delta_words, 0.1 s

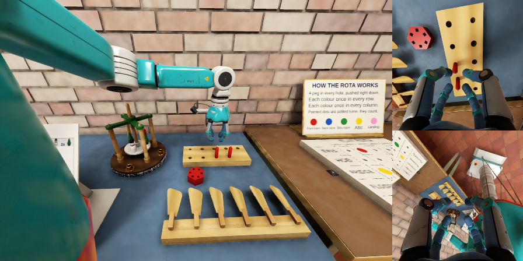R 368 -91 -150, -20 91 36, -96 -11 -26, 40, tips 0 -26 123, 27 0 123, 0 27 123, -27 0 123. L 79 260 440, 0 100 0, -63 0 78, 30, tips 0 22 123, 22 0 123, 0 -22 124, -21 0 123. Base. Head 46 28. Camera 1165, 0 47 88, 100 0 0

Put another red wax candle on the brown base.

R right 0 open 1t500500500i501500500m500500500r500500500 L right 6 down 11 near 8 ccw 1 close 1t500500500i500500500m500500500r500500500 B500500500
